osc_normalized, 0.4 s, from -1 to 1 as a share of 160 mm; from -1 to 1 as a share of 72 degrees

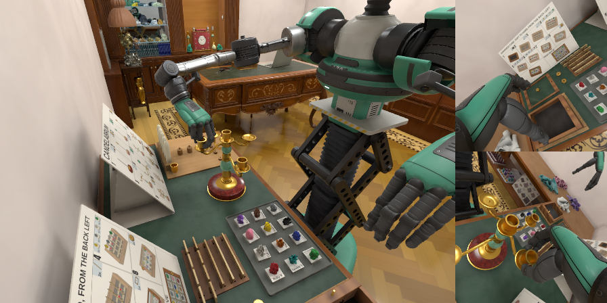R 554 -58 222, -1 0 -100, -49 87 0, 27, tips 15 25 124, 24 68 125, 6 67 125, -10 41 61, -21 40 55. L 395 430 314, 0 1 -100, -100 0 0, 96, tips 15 12 123, 21 -106 124, 4 -106 125, -13 -107 122, -28 -104 102. Base. Camera 734 544 579, -34 -77 -53, -91 41 0

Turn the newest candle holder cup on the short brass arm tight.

[0.013, -0.015, 0.005, -0.009, -0.002, -0.440, 0.84, 0.006, 0.073, -0.019, -0.007, -0.036, -0.006, -0.001, -0.032, -0.012, 0.001, 0.004, -0.025, 0.003, 0.001, -0.025, 0.000, 0.000, 0.000, 0.000, 0.000, 0.000, -1.00, 0.000, 0.000, 0.000, 0.000, 0.000, 0.000, 0.000, 0.000, 0.000, 0.000, 0.000, 0.000, 0.000, 0.000, 0.000, 0.000, 0.000, 0.000]
